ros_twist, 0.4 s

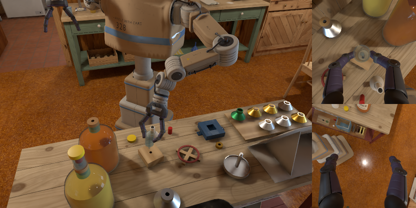R 303 -261 1184, 32 29 -90, 83 -54 12, 126, tips 0 -74 146, 0 74 147. L 486 308 893, 58 -1 -82, -2 -100 0, 29, tips 0 20 145, 0 -26 146. Base. Camera 1010 607 1549, -69 -36 -63, -46 89 1

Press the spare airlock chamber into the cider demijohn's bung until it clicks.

right_twist: {linear: {x: 0.000, y: 0.000, z: 0.000}, angular: {x: 0.00, y: 0.00, z: 0.00}}
right_gripper: {position: 0.126}
right_thumb: {thumb_x: 0.000, thumb_y: 0.000, thumb_z: 0.000}
right_index: {index_x: 0.000, index_y: 0.000, index_z: 0.000}
left_twist: {linear: {x: 0.060, y: -0.089, z: 0.203}, angular: {x: 0.00, y: 0.02, z: -0.10}}
left_gripper: {position: 0.014}
left_thumb: {thumb_x: 0.000, thumb_y: 0.000, thumb_z: 0.000}
left_index: {index_x: 0.000, index_y: 0.000, index_z: 0.000}
cmd_vel: {linear: {x: 0.000, y: 0.000}, angular: {z: 0.000}}
